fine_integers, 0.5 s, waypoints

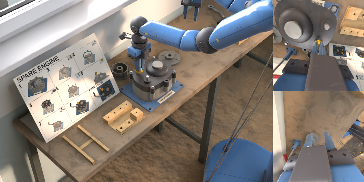R 440 -355 187, 0 0 -100, -100 0 0, 41. L 602 17 138, 0 0 -100, 53 85 0, 7. Base. Camera 245 1430 1402, 18 -70 -70, -97 -25 0
43969,-35499,18673,-22190,22225,18,4052,60186,1677,13820,8593,30213,46,655,0,0,0

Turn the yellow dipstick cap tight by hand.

43950,-35510,18676,-22187,22223,18,4052,60131,1671,13769,22466,21933,41,0,-6,-3,-2
